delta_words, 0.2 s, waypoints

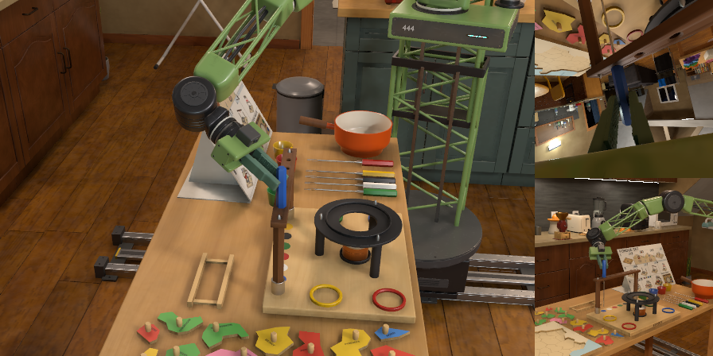R 30 637 1116, 71 47 -52, 59 0 81, 17. Base. Camera 885, 0 49 87, 100 0 0

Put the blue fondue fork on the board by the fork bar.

R open 15 B500500500
